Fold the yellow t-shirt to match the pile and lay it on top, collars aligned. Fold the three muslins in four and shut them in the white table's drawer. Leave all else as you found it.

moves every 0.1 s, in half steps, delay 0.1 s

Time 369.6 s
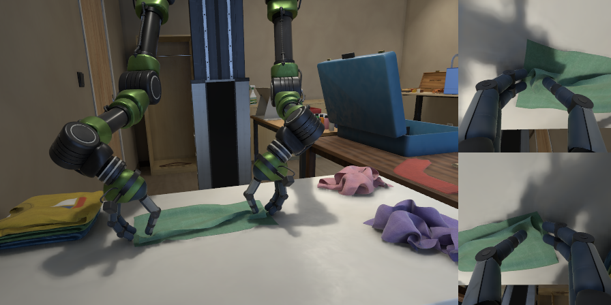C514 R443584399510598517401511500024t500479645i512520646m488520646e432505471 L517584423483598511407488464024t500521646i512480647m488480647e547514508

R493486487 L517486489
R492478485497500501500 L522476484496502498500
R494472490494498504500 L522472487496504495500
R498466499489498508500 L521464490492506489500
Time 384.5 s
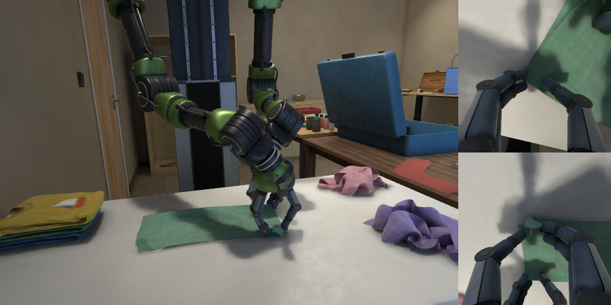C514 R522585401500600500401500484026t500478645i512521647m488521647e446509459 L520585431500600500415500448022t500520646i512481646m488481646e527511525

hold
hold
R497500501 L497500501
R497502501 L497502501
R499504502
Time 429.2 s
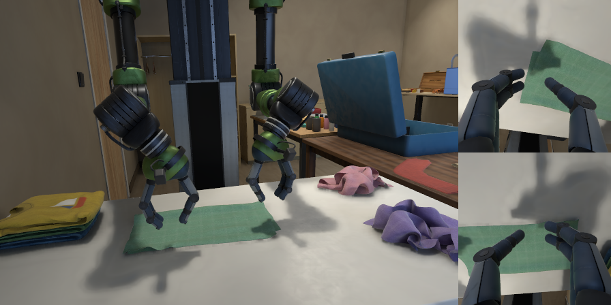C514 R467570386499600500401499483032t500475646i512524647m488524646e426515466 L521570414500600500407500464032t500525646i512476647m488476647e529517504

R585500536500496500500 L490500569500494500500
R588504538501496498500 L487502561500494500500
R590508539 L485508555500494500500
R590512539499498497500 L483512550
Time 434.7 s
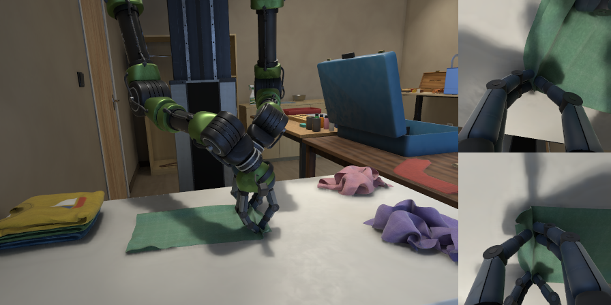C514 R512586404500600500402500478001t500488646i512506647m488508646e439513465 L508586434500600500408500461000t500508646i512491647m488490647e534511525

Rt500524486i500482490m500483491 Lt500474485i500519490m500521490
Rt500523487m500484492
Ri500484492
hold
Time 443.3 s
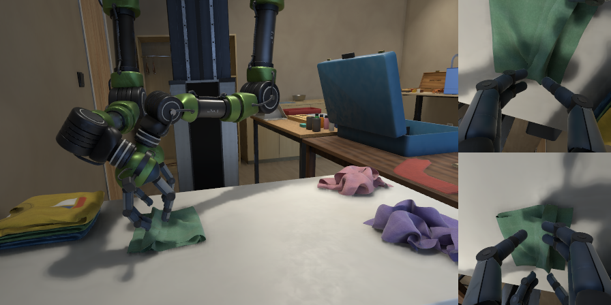C514 R456574394519598504403519482023t500480645i512519647m488519647e421516474 L449575424512599503407512467022t500520645i512481647m488481646e523517486

R577512512494496521500 L573512519495494513500
R560520510495496518500 L561518518496494512500
R537524507495496513500 L539524511498496508500
R513536505496498507500 L513536505
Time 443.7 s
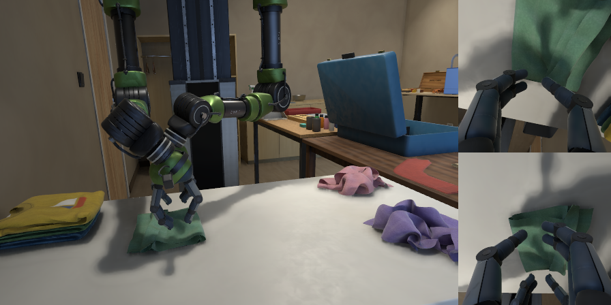C514 R468576395503600501402504479023t500480645i512519647m488519647e424516474 L461576427502600501407502462022t500520645i512481647m488481646e534517497

R499544502 L499544502
R493534501 L493534501
R496516500500500500500
L499504502
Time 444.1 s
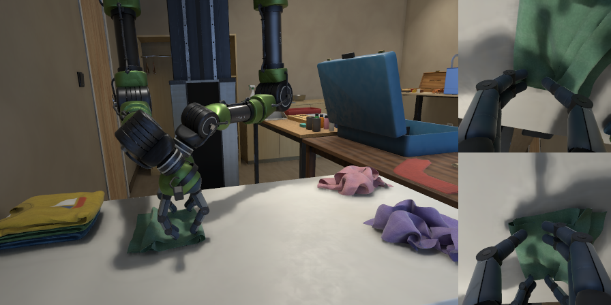C514 R470583396500600500402500478023t500480645i512519647m488519647e425516473 L462583427501600501408501461022t500520645i512481647m488481646e535517498

hold
hold
hold
hold
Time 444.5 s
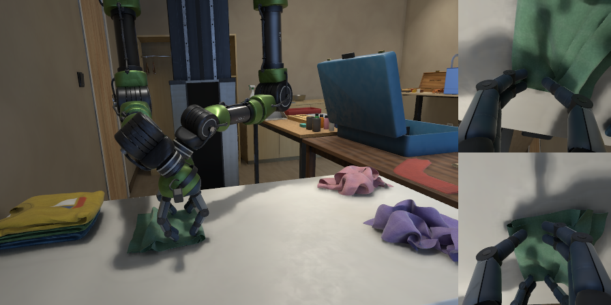C514 R470584396500600500402500478023t500480645i512519647m488519647e425516473 L462584427501600500408501462022t500520645i512481647m488481646e535517498

hold
R498498504 L497500501
hold
hold
hold
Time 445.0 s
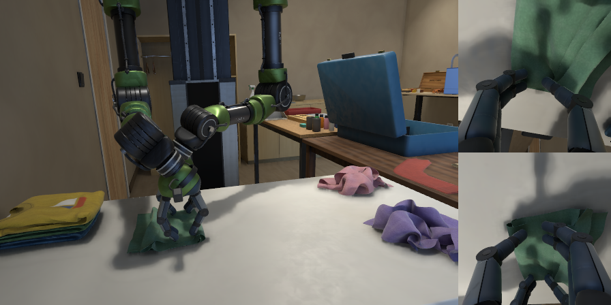C514 R469584396500600500402500478023t500480645i512519647m488519647e425516473 L462584427501600501408501461022t500520645i512481647m488481646e535517498

hold
R484500496 L485498499
R468500493 L469498495
R455500491 L457498492
R453500492 L454500490
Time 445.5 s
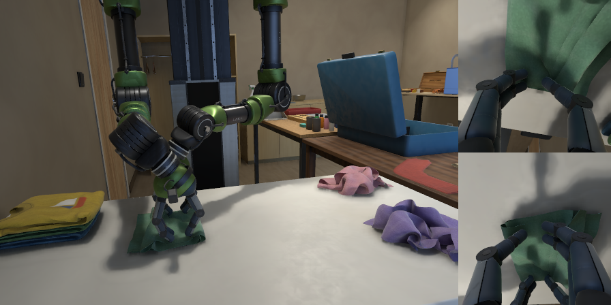C514 R466584395500600500402500478023t500480645i512519647m488519647e424516473 L459584427501600500408501462022t500520645i512481647m488481646e534517496

R452498489 L453498492
R452498489 L452498493
R450498488 L453498492
R451500491 L453500492
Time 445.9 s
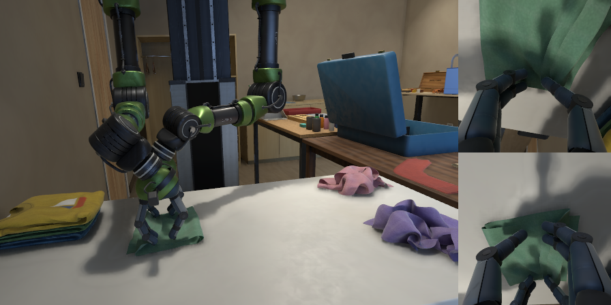C514 R457584393500600500402500478023t500480645i512519647m488519647e423516473 L450584425501600501408501461022t500520645i512481647m488481646e529517491

R451500491 L454500492
R454500490 L454498492
R454498490 L457498492
R457498492 L459498493
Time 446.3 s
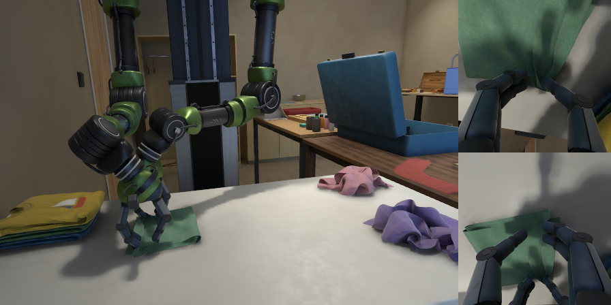C514 R448584390500600500402500478022t500480645i512519647m488519647e422516472 L442584423501600501408501461022t500520645i512481647m488481646e523517486

R461498493 L462498494499500502500
R463500493 L465498493
R468498493 L469498495
R471498494 L473498495
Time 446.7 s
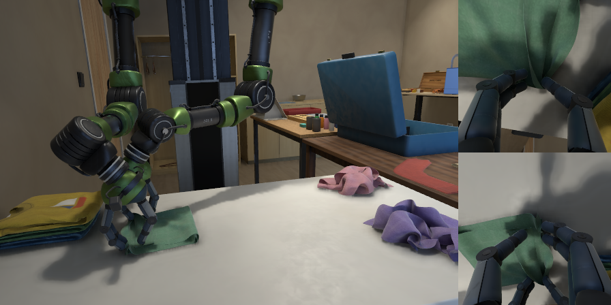C514 R441584389500600500402500478022t500480645i512519647m488519647e421516471 L435584421500600500408500461022t500520645i512481647m488481646e518516482

R478498495 L479498496
R482498495 L484498496
R487498498 L489500499
L493498501
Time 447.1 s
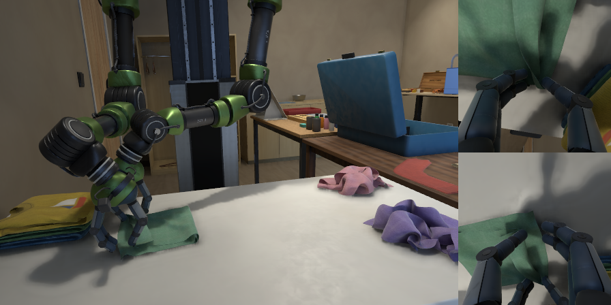C514 R437584387500600500402500478022t500480645i512519647m488519647e420516470 L431584420500600500408500461022t500520645i512481647m488481646e515515480

R497494501 L497492501
R499488502 L501488503
R501478503 L501478503
R501472503 L504472502
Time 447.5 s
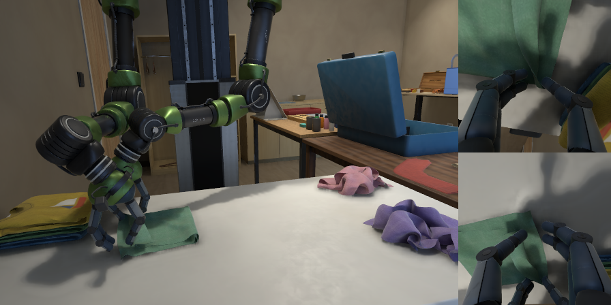C514 R436583387500600500402500478022t500480645i512519647m488519647e420516469 L430583420500600500408500461022t500520645i512481647m488481646e514515480

R502464501 L504464502
R502460501 L505460503
R504458502 L505458503
R504458502 L505458503
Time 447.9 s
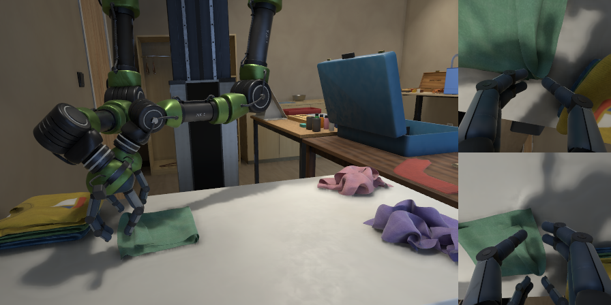C514 R436576387500600500402500478022t500480645i512519647m488519647e420516470 L431576420500600500408500461022t500520645i512481647m488481646e515515480

R504458502 L505458503
R504462502 L507462504
R504474502 L505474503
hold
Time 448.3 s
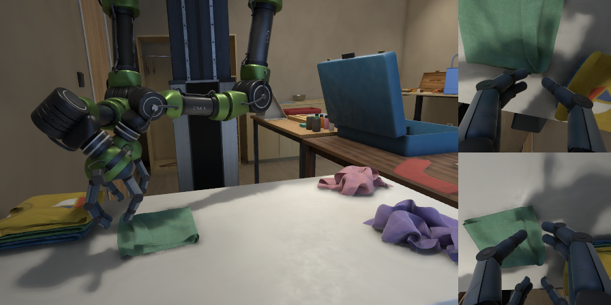C514 R437570387500600500402500478022t500480645i512519647m488519647e420516470 L431569421500600500408500461022t500520645i512481647m488481646e515515481

L502496501
hold
hold
R501498503
hold
L503500504
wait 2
